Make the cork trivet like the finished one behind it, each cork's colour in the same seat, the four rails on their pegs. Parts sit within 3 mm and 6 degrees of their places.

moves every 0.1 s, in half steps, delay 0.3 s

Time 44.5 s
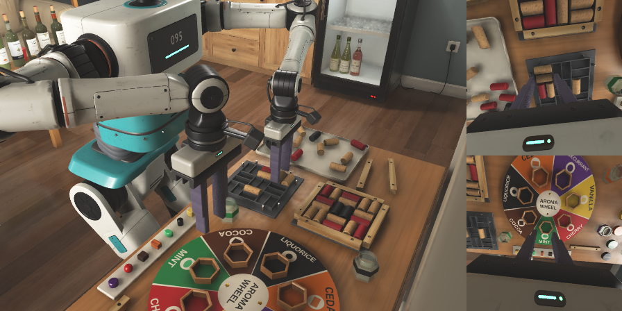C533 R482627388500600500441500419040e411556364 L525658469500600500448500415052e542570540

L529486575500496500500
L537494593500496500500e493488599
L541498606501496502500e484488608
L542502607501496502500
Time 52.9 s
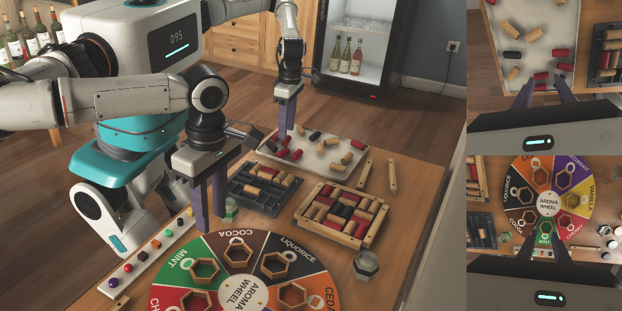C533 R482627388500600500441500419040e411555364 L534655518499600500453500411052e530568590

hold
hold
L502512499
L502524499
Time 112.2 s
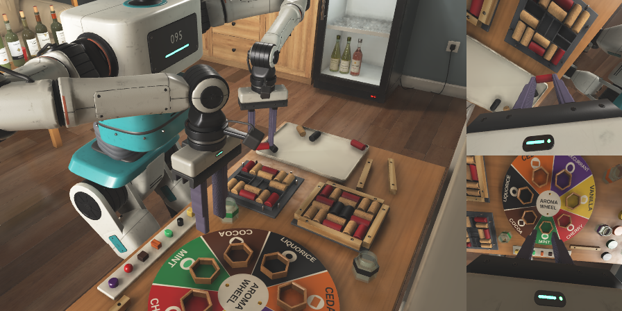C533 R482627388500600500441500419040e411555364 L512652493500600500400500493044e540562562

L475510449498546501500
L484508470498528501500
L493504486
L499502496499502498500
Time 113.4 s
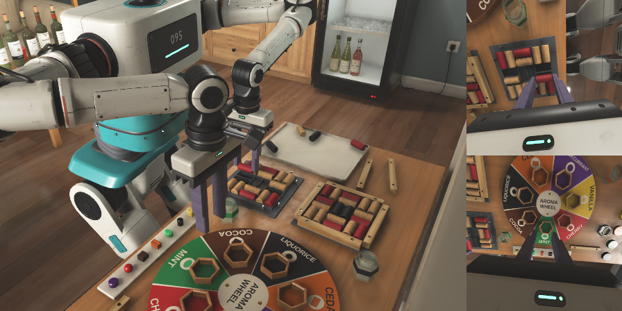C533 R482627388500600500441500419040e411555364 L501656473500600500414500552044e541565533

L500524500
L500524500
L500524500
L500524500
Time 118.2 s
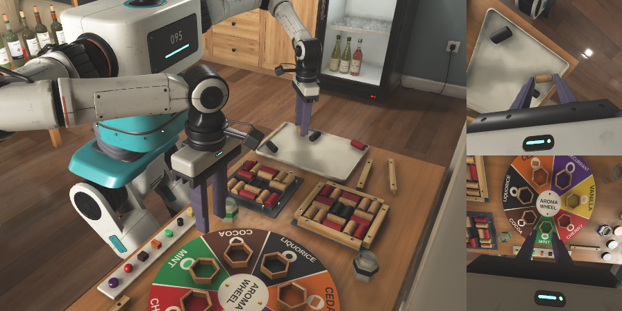C533 R482627388500600500441500419040e411555364 L549662535500600500485500599052e522568600

hold
hold
hold
hold
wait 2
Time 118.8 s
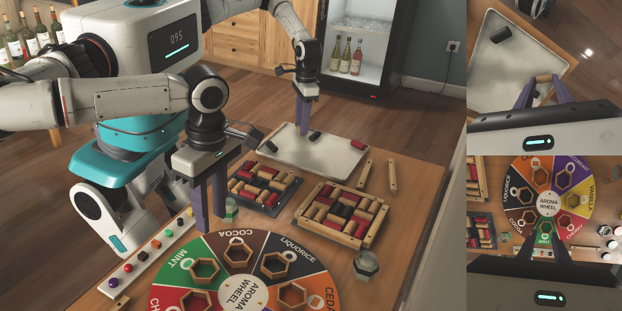C533 R482627388500600500441500419040e411555364 L549662535500600500485500599044e522568600

hold
L500480500
L499464498
L492462488500496500500
L483470475500490500500
L466478453500482500500
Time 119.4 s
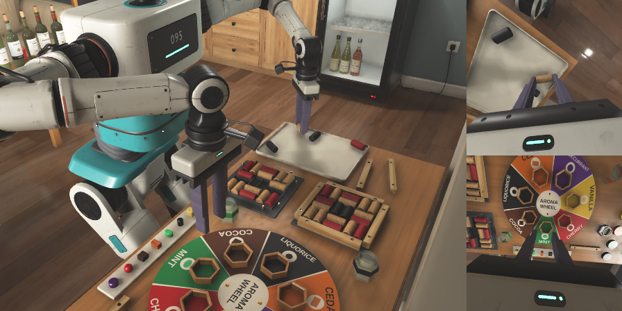C533 R482627388500600500441500419040e411555364 L549659535500600500485500599044e521568601

L448484431500474500500
L434492414498468501500e548478431
L426498403498464501500
L424500399498462501500
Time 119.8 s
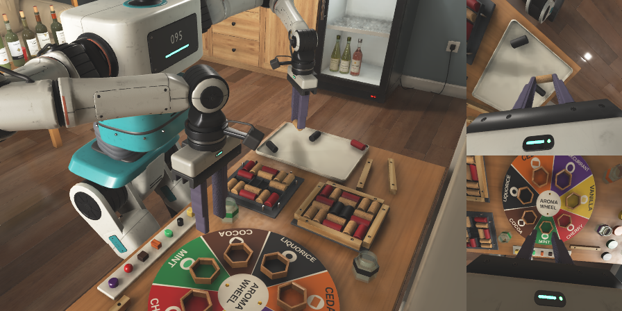C533 R482627388500600500441500419040e411555364 L541652525501600500472500596044e526565596

L424500399498462501500
L425500397498462501500e540488378
L425500397498462501500
L423502398498462501500
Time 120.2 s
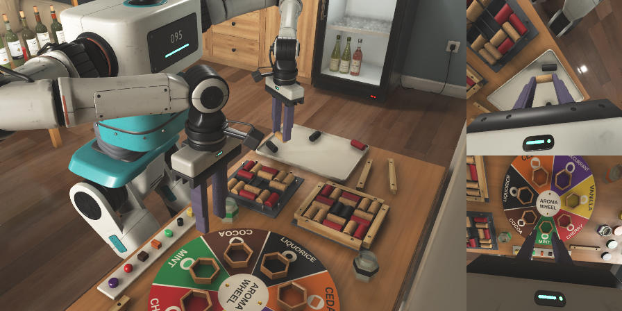C533 R482628388500600500441500419040e411555364 L527652506501600501450500586044e535562580

L425504401498462501500
L434508410498466501500
L443512420497470499500e487508400
L459512443497478499500
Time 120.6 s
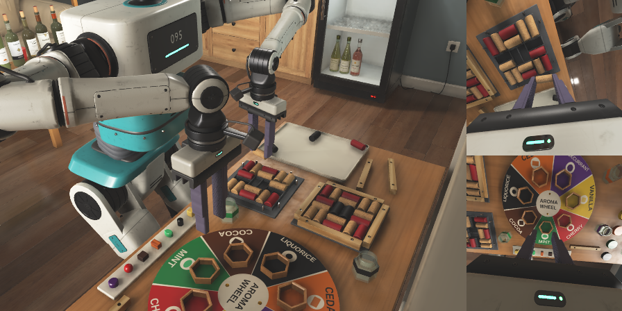C533 R482628388500600500441500419040e411555364 L510652483500600501427499569044e542561550

L477508467498488501500
L493504486498494501500
hold
L500500500
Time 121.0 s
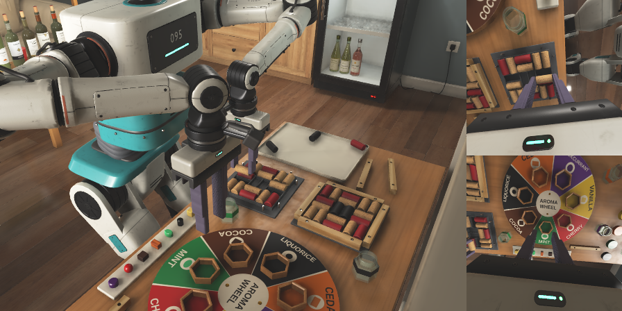C533 R482628387500600500441500419040e411555364 L499655469500600501416500554044e539563528

hold
L500502500
L500512500
L500520500
L500522500
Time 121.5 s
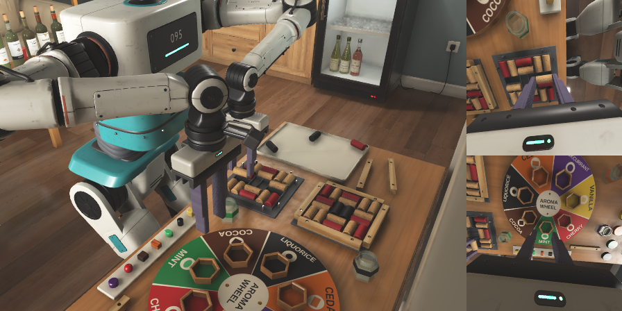C533 R482627388500600500441500419040e411555364 L498655467500600500415500552044e539564526

L500524500
L500524500
L500524500
L500526500
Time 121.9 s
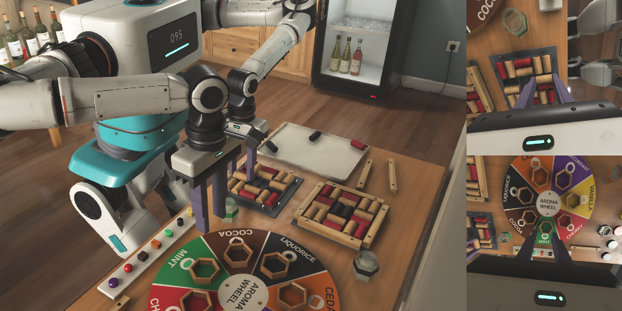C533 R482627388500600500441500419040e411555364 L498659467500600500415500552044e539566525

L500528500
L500524500
hold
hold
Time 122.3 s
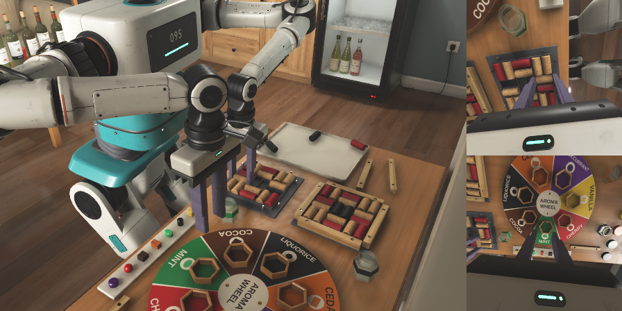C533 R482627388500600500441500419040e411555364 L498662467500600500415500552044e539568525

hold
L500512500
L500504500498500501510
L500502500498500501508
L500500500
hold
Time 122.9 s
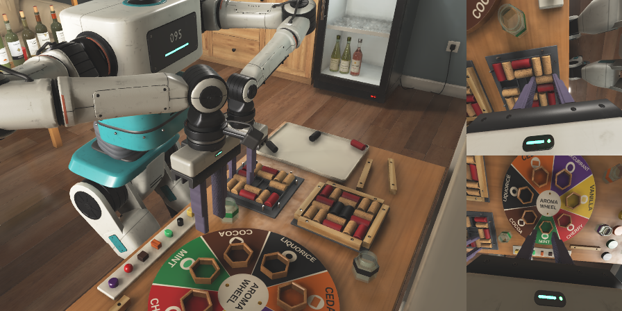C533 R482628388500600500441500419040e411555364 L498662467500600500415500552044e539568524

hold
hold
hold
hold
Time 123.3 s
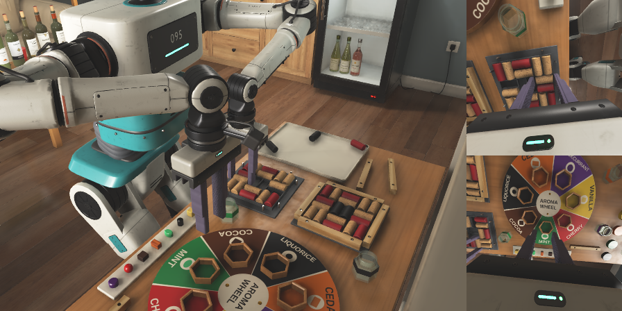C533 R482627388500600500441500419040e411555364 L498662467500600500415500552052e539568525

L500484500
L501466502
L507464510502504499500
L514472524502510499500
L526480545500518500500
L538486566500526500500
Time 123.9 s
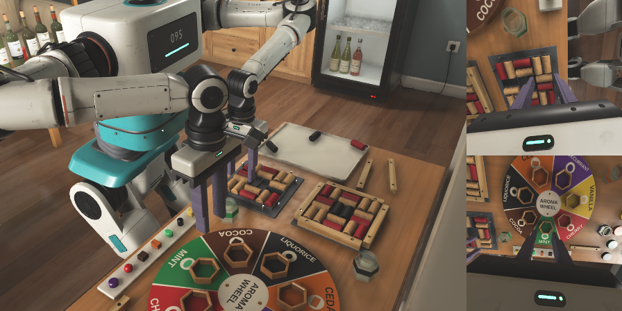C533 R482627388500600500441500419040e411555364 L498658467500600499415500552052e539566526

L548492584500532500500e508484601
L554498594500538500500e502486620
L554502596501540502500
L553504595503538501500
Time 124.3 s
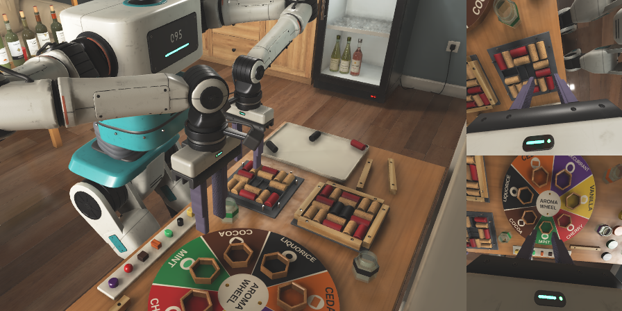C533 R482627388500600500441500419040e411555364 L504653477500600500423500563052e541562538

L550510587502536499500
L544512574502532499500
L529512553502522499500
L517510532502512499500
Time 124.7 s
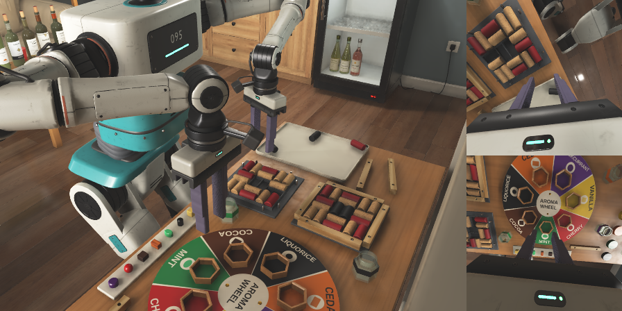C533 R482627388500600500441500419040e411555364 L515653498500600499444500583052e540561565

L507506514
L503502505503502501500
hold
L500500500500500500500
